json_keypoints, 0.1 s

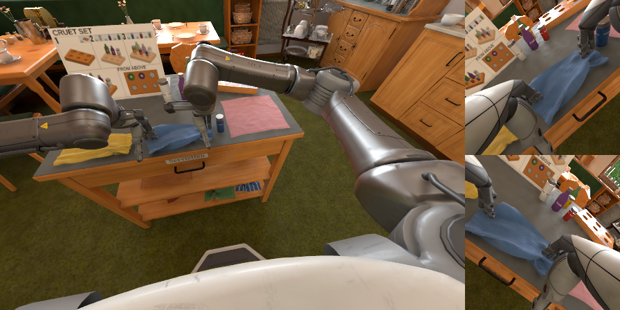R 546 23 849, -21 -1 -98, 98 7 -21, 104, tips 9 -10 133, 25 112 135, 6 113 135, -12 113 131. L 528 218 849, -21 2 -98, -98 6 21, 104, tips 9 10 133, 25 -113 135, 6 -113 135, -11 -113 131. Base. Camera 130 -11 1254, 61 -10 -79, -17 -99 0
{"right": {"points": [570.5, 24.4, 966.0, 485.3, 18.2, 861.5, 606.0, 27.2, 835.8], "thumb": [8.7, -10.2, 133.0], "index": [25.2, 112.1, 134.8], "middle": [6.4, 113.0, 135.4], "ring": [-11.5, 112.9, 131.0]}, "left": {"points": [553.2, 216.1, 966.4, 467.6, 221.5, 862.2, 588.3, 214.3, 836.0], "thumb": [8.7, 10.3, 132.9], "index": [25.3, -112.8, 134.7], "middle": [6.2, -112.6, 135.0], "ring": [-11.3, -113.0, 131.3]}, "base": [0.0, 0.0, 0.000]}

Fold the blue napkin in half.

{"right": {"points": [574.3, 24.7, 969.2, 489.2, 18.5, 864.5, 609.9, 27.5, 839.0], "thumb": [8.7, -10.0, 132.9], "index": [24.9, 112.8, 134.7], "middle": [6.1, 113.7, 135.0]}, "left": {"points": [552.2, 217.2, 959.4, 466.6, 222.7, 855.1, 587.2, 215.5, 829.0], "thumb": [8.5, 9.7, 133.1], "index": [25.2, -112.8, 134.9], "middle": [6.1, -112.6, 134.9], "ring": [-11.2, -112.7, 131.8]}, "base": [0.0, 0.1, 0.000]}
